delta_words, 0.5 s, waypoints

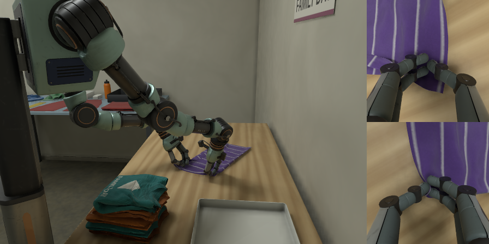R 99 547 1111, -13 92 36, 59 -22 78, 0, tips 0 -6 142, 12 7 144, -12 8 145. L -14 546 1203, 49 86 -12, -59 22 -78, 0, tips 0 7 144, 12 -7 146, -12 -6 144. Base. Camera 565, -1 28 96, 100 3 0

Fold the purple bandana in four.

R right 2 down 2 away 4 tipaway 0t500505498i500495499m500494498 L right 4 down 2 away 4 tipaway 0t500495501i500507501m500503502 B500501500
